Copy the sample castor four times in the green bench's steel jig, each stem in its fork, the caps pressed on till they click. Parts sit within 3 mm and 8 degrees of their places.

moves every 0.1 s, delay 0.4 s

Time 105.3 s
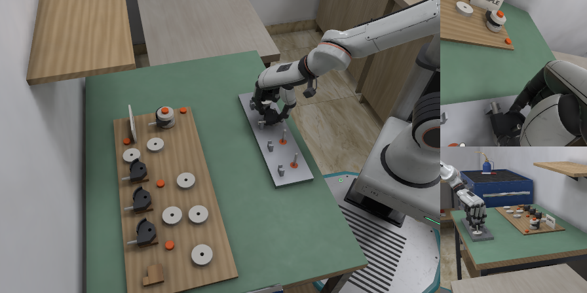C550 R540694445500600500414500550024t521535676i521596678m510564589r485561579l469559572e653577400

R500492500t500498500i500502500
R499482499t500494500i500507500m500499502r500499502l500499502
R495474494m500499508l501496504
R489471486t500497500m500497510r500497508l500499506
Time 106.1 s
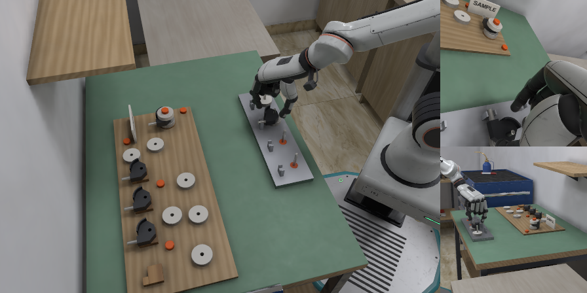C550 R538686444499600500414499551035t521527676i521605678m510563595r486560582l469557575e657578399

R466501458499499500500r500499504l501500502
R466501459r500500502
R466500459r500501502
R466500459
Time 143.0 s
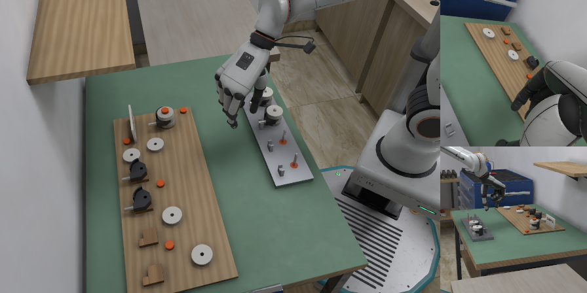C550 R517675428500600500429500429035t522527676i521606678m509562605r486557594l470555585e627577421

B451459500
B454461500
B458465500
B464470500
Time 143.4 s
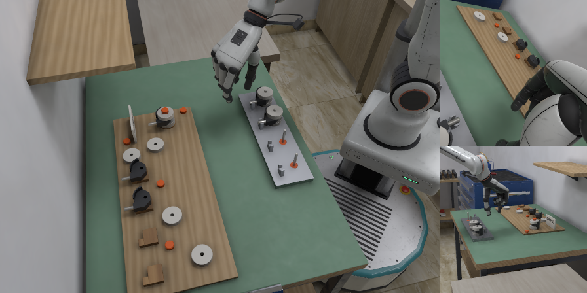C550 R514675454500600500429500430035t522527676i521606678m509562605r486557594l470555585e625577447

B470476500
B479483500
B488490500
hold
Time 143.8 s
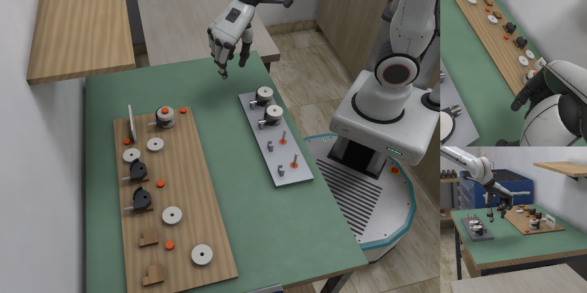C550 R512675481500600500429500430035t521527676i521606678m509562605r486557594l470555585e622577474

hold
hold
hold
hold
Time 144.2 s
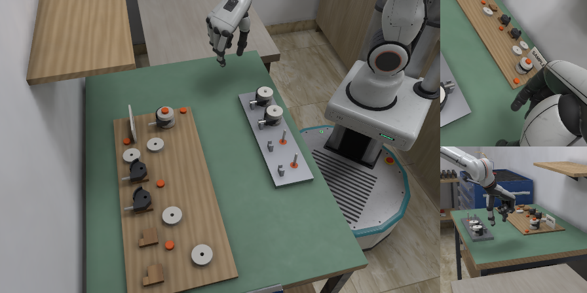C550 R511675493500600499429500430035t521527676i521606678m509562605r486557594l470555585e621577486

hold
R498500491500501500500
R495501481
R492502470500503500500
R490502463500505500500
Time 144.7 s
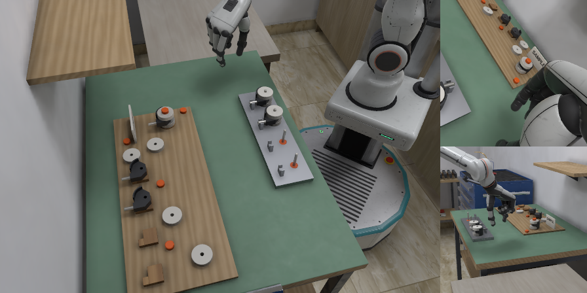C550 R511675493500600500429500430035t521527676i521606678m509562605r486557594l470555585e621577486

R487502455500506501500
R486502449500507501500
R486502447500507501500
R485502447500508502500
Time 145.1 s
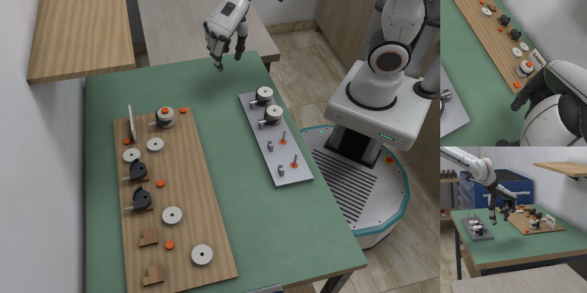C550 R508676486501600500427500431035t521527676i521606678m509562605r486557594l470555585e621577485

R485502447499509502500
R485501447499509502500
R485501447499510502500
R485501447499510502500
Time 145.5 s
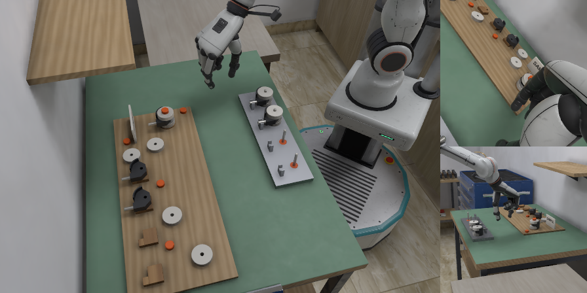C550 R502677465502600500421502439035t521527676i521606678m509562605r486557594l470555585e620577483

R486502446500510502500
R485501446500510502500
R485500447499510502500
R485501447499510501500
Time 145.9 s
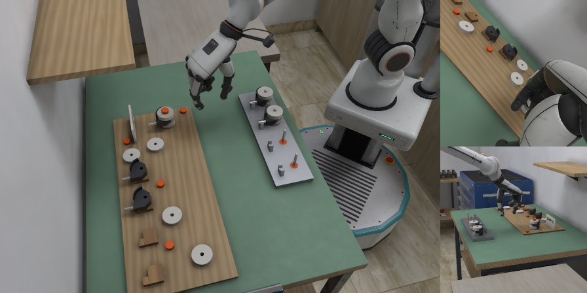C550 R494679443502600500413502451035t521527676i521606678m509562605r486557594l470555585e615578479

R486501448499509501500
R485501447499509502500
R485500448500510502500
R485501448500509501500
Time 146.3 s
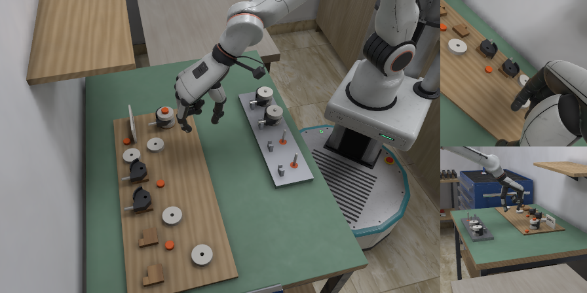C550 R487680420501600501406501465035t521527676i521606678m509562605r486557594l470555585e606581472

R485500448500509501500
R485501449500508501500
R486505450499507502500
R487511454499507502500
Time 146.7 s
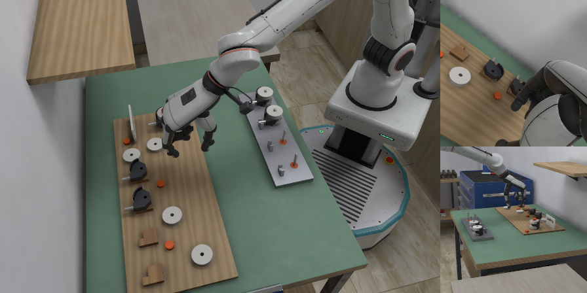C550 R481680400501600500403501477035t521527676i521606678m509562605r486557594l470555585e595587460

R490519463500506501500
R493525475500504501500
R496524487499502501500
R499518496
